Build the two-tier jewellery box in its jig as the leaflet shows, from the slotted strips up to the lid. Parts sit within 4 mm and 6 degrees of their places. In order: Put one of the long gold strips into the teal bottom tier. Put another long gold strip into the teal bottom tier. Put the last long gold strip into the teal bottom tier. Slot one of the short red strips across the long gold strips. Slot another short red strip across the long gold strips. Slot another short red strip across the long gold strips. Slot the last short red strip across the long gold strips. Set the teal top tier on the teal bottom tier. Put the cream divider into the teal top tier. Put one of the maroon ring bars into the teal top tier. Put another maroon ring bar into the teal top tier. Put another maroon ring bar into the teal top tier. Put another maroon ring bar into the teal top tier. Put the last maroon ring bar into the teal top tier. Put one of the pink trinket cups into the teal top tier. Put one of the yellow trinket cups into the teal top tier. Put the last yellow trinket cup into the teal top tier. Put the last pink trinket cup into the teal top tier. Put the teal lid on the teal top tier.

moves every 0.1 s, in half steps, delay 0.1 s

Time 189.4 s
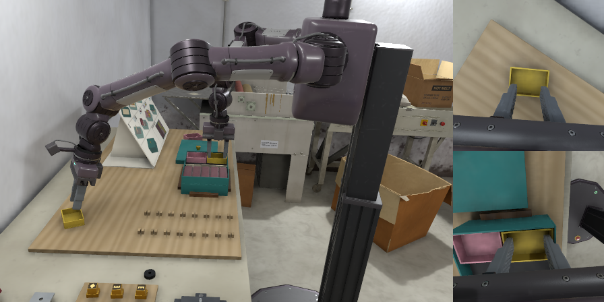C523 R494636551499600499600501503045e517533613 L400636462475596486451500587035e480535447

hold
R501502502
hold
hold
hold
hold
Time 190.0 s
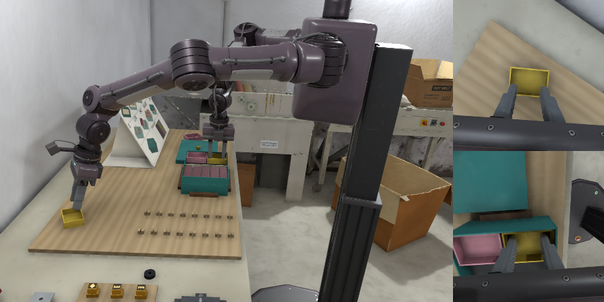C523 R493637552499600499600501503035e517533613 L400636462475596486451500587035e480535447

R501472502
R503444503500496500500
R504420515500480500500e514444517
R507406530500462500480
R508414563500448500500
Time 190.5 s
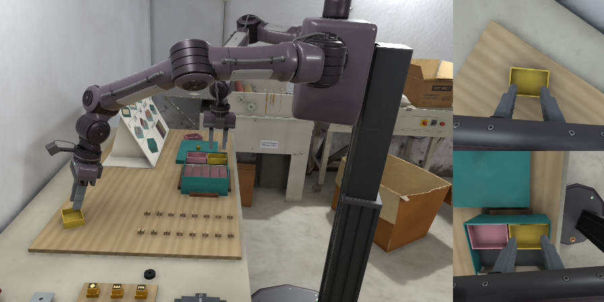C523 R493623554499600499599501514035e519526616 L400636462475596486451500587035e480535447

R510438593502438499500
R507468609499430498500
R504494611500428500500
R498510608501428502500e556494539
R493518602503426500500e544494528
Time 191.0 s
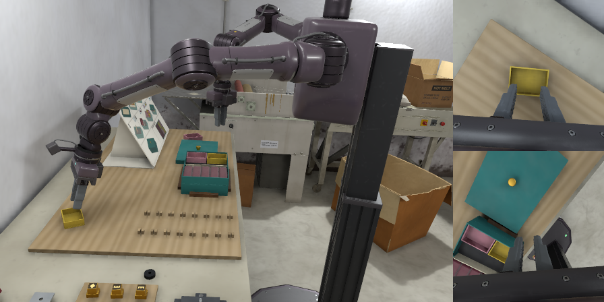C523 R495612577500600498576501564015e537516632 L400636462475596486451500587035e480535447

R491524596502426499500e533502522
R487530594500426500500e528508518
R480534595501426502500e517522514
R473540595501426502500e505530509 L503502500
R461546594501428502500e491534502 L497522497498502501500
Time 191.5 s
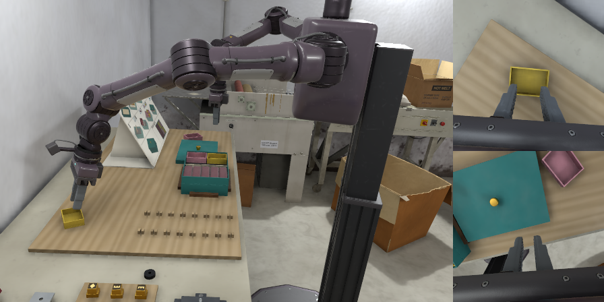C523 R490621607501600499509501600015e548518639 L400636462475596486451500587035e480535447

R447548590501430502500e476536494 L491542492
R432546575501438502500e448536475 L491542492
R421540555501448502500e431530461 L495530494501502502514
R423528530501466502500 L498514494
R440516509501484502500 L503504495500500500500
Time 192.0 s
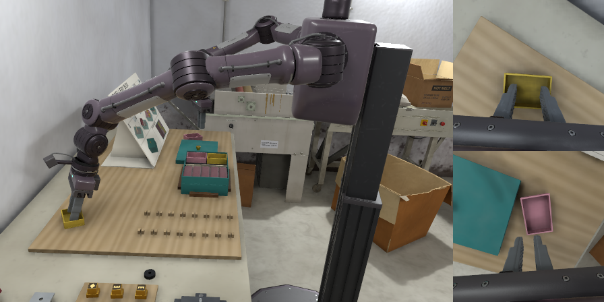C523 R474633627501600500457501590015e539527636 L398645462474596486452500588035e480542452

R467508498e464526475
R493506498e485524491
R504506502
hold
R502498499
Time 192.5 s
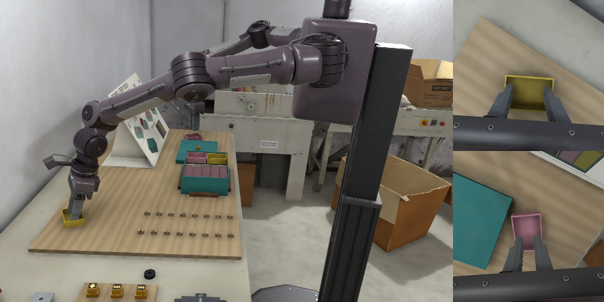C523 R466637629500600500451500587015e532531631 L398645461474596486452500588045e480543452

hold
hold
hold
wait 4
R503498497
R505498496
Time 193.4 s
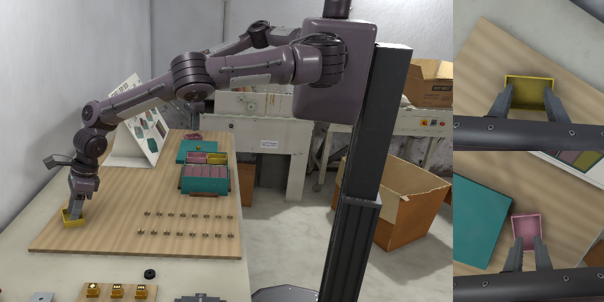C523 R465636629500600500451500587015e532531631 L397646461474596486452500588045e480543453

L504498499
hold
hold
L506472501500498500500
L511446504500496500500
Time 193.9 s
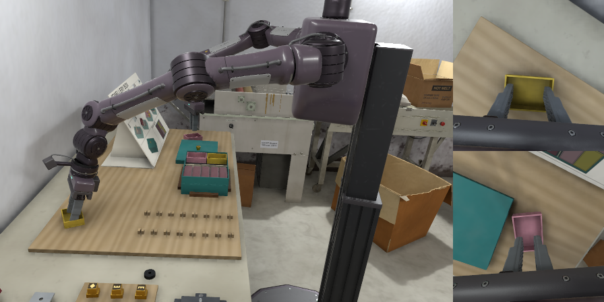C523 R466636629500600500451500587015e532531631 L398645461474596486452500588045e480543453

L532430523500488500500
L557428547500480500500
L572438565500472500500e501458494
L584454576500466500500
L587466584499464498500
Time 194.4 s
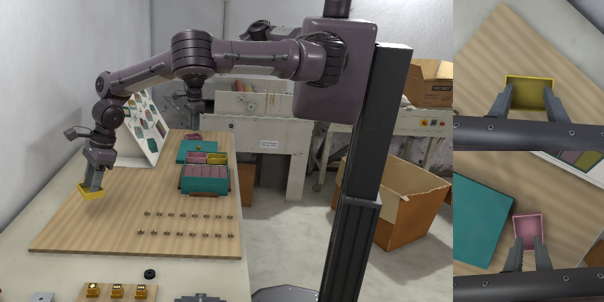C523 R466636628500600500451500587015e532531631 L408629470476596483440499580045e481530445

L590476584499462498500
L591482585500458500500e490484557
L594486586500458500500e492466574
L594488586499458498500e496460589
L593492584500456497500e501464595
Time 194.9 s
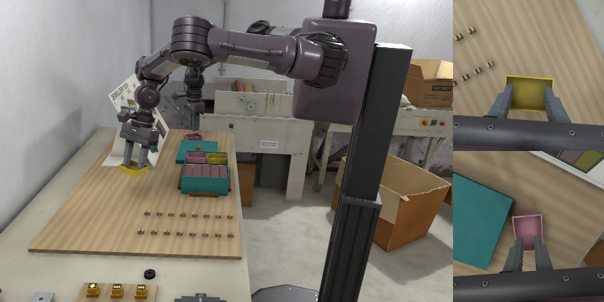C523 R466636629500600500451500587015e532531631 L434622496485595474413499549045e479524455

L593496584500458500500e506476591
L592498583500460500500e510484588
L592502583502462499500e515490587
L592504583502466499500e518498584
L588508578500470500500e521506582
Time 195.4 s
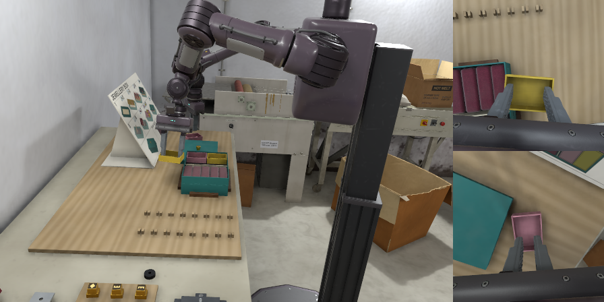C523 R466637629500600500451500587015e532531631 L459622521496595470401500513045e481516479

L582510575500476500500e523510575
L564514559502486499500e523508562
L543518540502494499500e517512546
L522516518
L507512502
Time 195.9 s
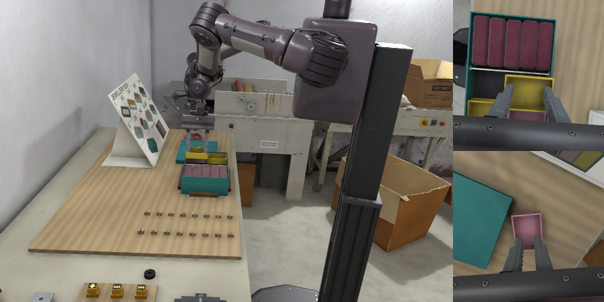C523 R466636629500600500451500587015e532531631 L477626537501595470400500498045e487517496

hold
hold
hold
L503498497
hold
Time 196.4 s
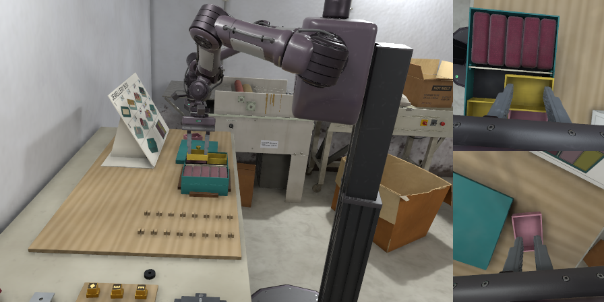C523 R466636629500600500451500587015e532531631 L477627537501595470400500498045e487519497

hold
hold
L500500497503500500500
L499502498
L500508497
L502514496
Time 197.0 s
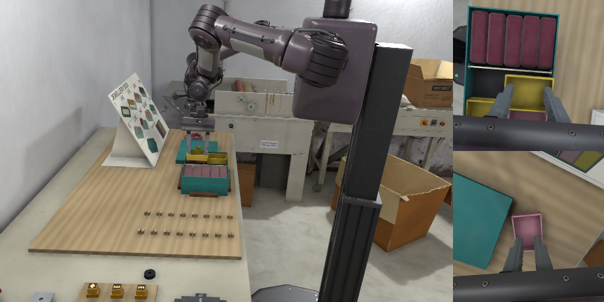C523 R466636629500600500451500587015e532531631 L476628538501596471400500498045e486519496

L500522497
L500530497
L500528497
L497520500501500502490
L499512498
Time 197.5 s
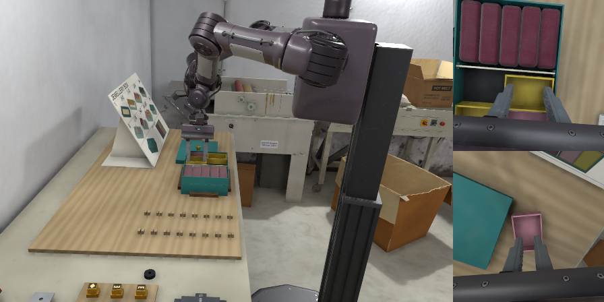C523 R466636629500600500451500587015e532531631 L476635538501596471400500498045e486523498

hold
hold
hold
hold
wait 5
L502476496
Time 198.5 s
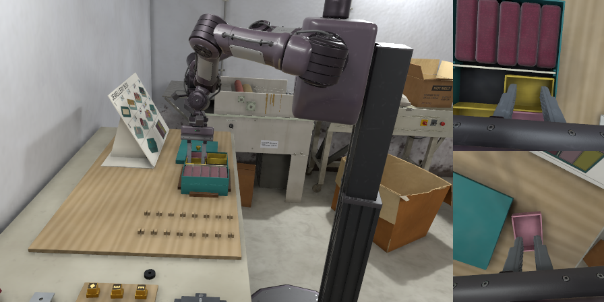C523 R466636629500600500451500587015e532531631 L476636538500596471400500498035e486525498

L499448493502498499500
L493426479507492499500
L485418463511482501500e484444427
L469436435517474502500e481454399
R502500496 L459462412520470502500e481474373
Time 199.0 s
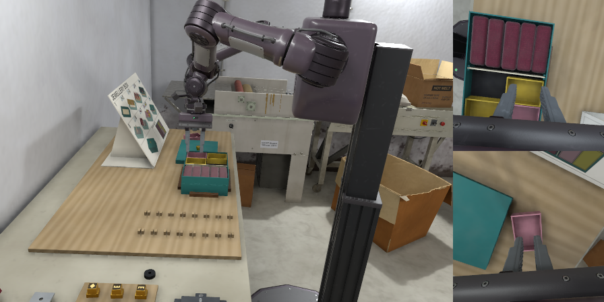C523 R466637629500600500451500587015e532531631 L474621534502597476400499491035e484514487

R500522497 L450488401521466503500e487494365
R500544497 L448504400519466505500e498506372
R500544497 L452514405518470506500e508514384
R503530500498498501513 L456520412515476506500e513520403
R504514499 L464518428509484505500
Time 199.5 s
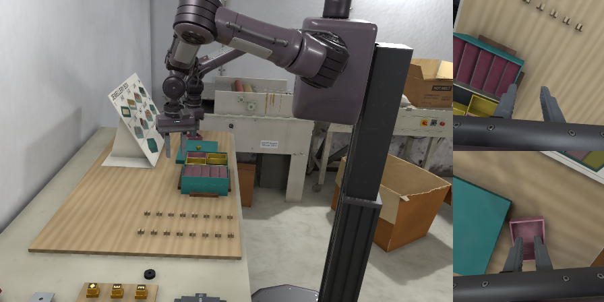C523 R465643628501600500451500587015e530536629 L461618511503600494407500464035e482512450

R504504499 L476516449504492502500
L491512474e500524484
L498510491e496524495
hold
hold
